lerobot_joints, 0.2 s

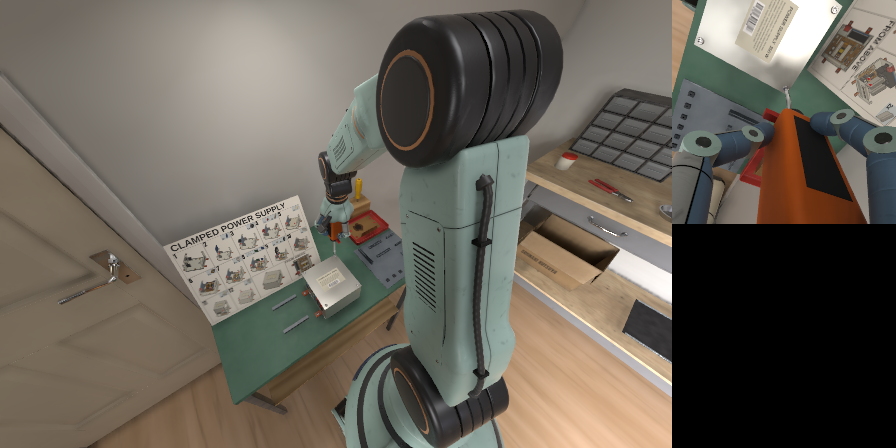R joints 13 15 117 0 40 -13, 421 -103 233, 6 -3 -100, 100 0 6, 34, tips 0 -17 145, 29 16 146, -22 12 146. Torso joints 317. Base. Camera 34 165 769, 56 -39 -73, -57 -82 0
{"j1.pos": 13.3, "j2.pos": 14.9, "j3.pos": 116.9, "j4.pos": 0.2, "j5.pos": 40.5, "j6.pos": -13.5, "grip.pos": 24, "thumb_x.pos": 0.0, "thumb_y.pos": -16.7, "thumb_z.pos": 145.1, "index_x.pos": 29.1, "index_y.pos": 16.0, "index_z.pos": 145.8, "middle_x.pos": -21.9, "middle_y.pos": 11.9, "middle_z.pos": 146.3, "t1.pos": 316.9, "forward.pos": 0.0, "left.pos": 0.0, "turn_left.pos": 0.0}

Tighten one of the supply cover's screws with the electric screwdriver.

{"j1.pos": 13.4, "j2.pos": 15.2, "j3.pos": 117.4, "j4.pos": 0.3, "j5.pos": 39.7, "j6.pos": -13.7, "grip.pos": 13, "thumb_x.pos": -1.0, "thumb_y.pos": 5.4, "thumb_z.pos": 133.0, "index_x.pos": -12.9, "index_y.pos": -1.1, "index_z.pos": 119.8, "middle_x.pos": 20.1, "middle_y.pos": -4.2, "middle_z.pos": 115.4, "t1.pos": 317.0, "forward.pos": 0.0, "left.pos": 0.0, "turn_left.pos": 0.0}
